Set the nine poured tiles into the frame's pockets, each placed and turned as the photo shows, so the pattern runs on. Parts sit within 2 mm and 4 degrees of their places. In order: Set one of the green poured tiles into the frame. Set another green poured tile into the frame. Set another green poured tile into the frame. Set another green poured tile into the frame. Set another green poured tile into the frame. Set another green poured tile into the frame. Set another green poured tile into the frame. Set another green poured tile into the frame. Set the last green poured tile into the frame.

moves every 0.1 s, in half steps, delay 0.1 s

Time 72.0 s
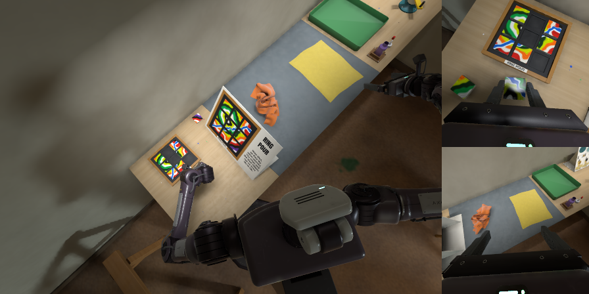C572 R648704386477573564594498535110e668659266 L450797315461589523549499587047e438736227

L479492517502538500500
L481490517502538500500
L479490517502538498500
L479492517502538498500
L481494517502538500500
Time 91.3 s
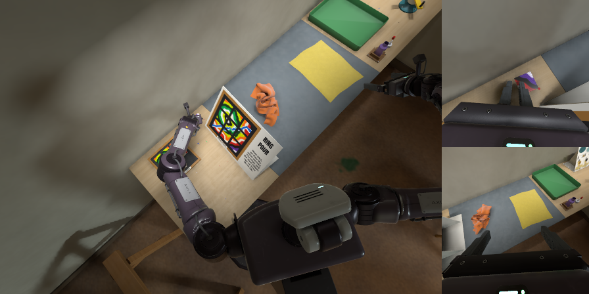C572 R648704386477573564594498535110e668659266 L445803396487584553598503520014e447701297

L500506498
L500514498502500500500
L500520496
L498520496
L500514498
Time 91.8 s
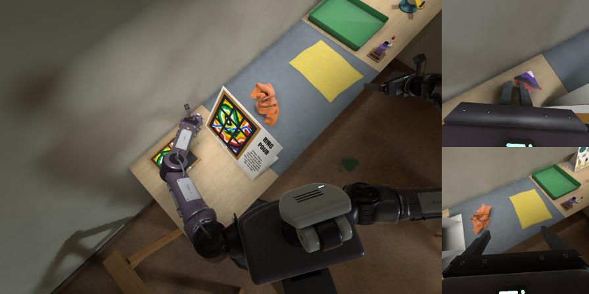C572 R648704386477573564594498535110e668659266 L445807396487583554598503520014e450704298

L500508498
L498504496
L498502494
L497502490
L493502483
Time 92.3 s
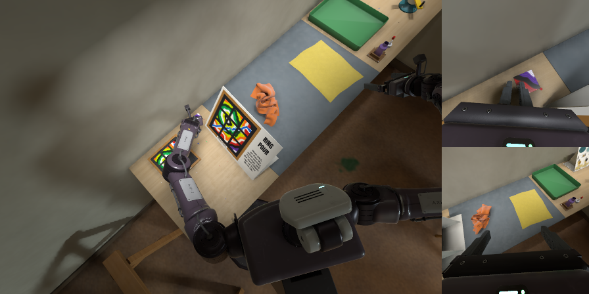C572 R648704386477573564594498535110e668659266 L446808396487583554598502520014e450705297

L490502471
L487502461
L483502453
L482502445e461482477
L480502441
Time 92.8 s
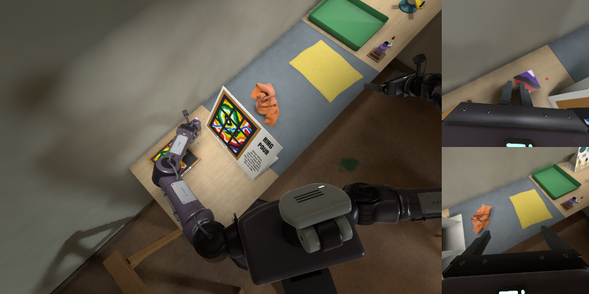C572 R648704386477573564594498535110e668659266 L442808386487583554598502520014e440701292

L480502439
L480502439
L482502443
L483502451
L485502459e476504466
